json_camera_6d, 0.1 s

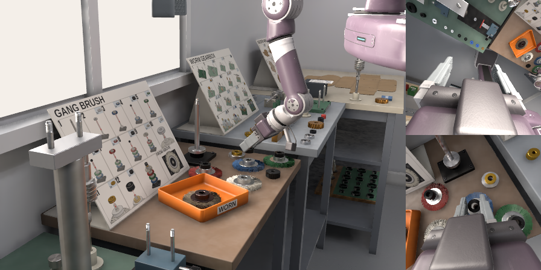R 141 31 1372, -56 54 63, 63 -21 75, 30. L -44 -174 601, -1 96 29, 11 -29 95, 94. Base. Camera 497, 1 -96 -29
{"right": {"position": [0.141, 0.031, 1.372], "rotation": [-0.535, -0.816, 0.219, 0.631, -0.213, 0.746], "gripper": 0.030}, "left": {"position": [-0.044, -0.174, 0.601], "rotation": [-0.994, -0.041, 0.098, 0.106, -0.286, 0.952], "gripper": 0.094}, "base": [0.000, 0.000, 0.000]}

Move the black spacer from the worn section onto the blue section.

{"right": {"position": [0.141, 0.033, 1.372], "rotation": [-0.535, -0.816, 0.219, 0.630, -0.213, 0.746], "gripper": 0.021}, "left": {"position": [-0.044, -0.174, 0.601], "rotation": [-0.994, -0.040, 0.098, 0.106, -0.286, 0.952], "gripper": 0.094}, "base": [0.000, 0.000, 0.000]}
